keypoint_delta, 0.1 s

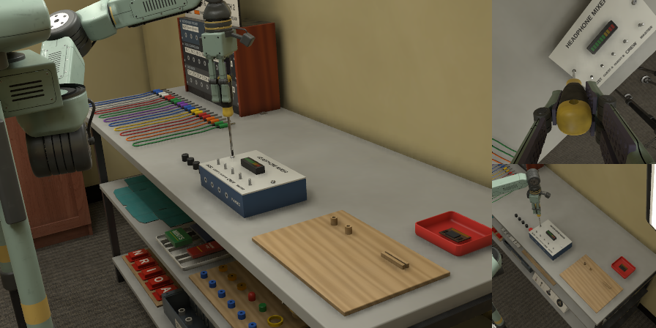R -80 349 1478, 0 100 0, -39 0 -92, 30. Base. Camera 576, -3 34 94, 100 8 0

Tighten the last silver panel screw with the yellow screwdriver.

R499500497477500493524500507 B500500500
